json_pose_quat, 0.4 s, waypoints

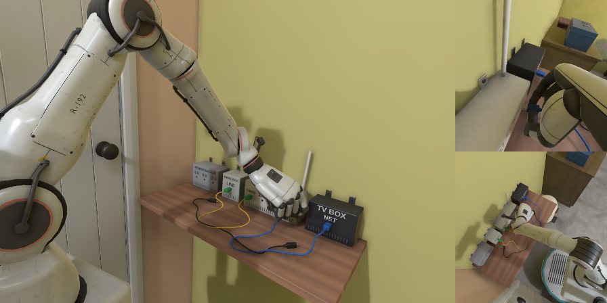R 632 -302 856, 36 -9 -93, -21 -98 1, 1, tips 19 51 153, 25 83 157, 9 64 89, -14 61 80, -31 59 72. Base. Camera -111 -432 1228, 88 41 -23, 44 -90 5
{"arm": {"position": [0.632, -0.302, 0.856], "rotation": [0.027, 0.977, -0.105, 0.186], "gripper": 0.001, "thumb": [0.019, 0.051, 0.153], "index": [0.025, 0.083, 0.157], "middle": [0.009, 0.064, 0.089], "ring": [-0.014, 0.061, 0.080], "little": [-0.031, 0.059, 0.072]}, "base": [0.000, 0.000, 0.000]}

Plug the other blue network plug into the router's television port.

{"arm": {"position": [0.644, -0.302, 0.857], "gripper": 0.000, "thumb": [0.027, 0.071, 0.143], "index": [0.030, 0.061, 0.144], "ring": [-0.014, 0.061, 0.079]}}
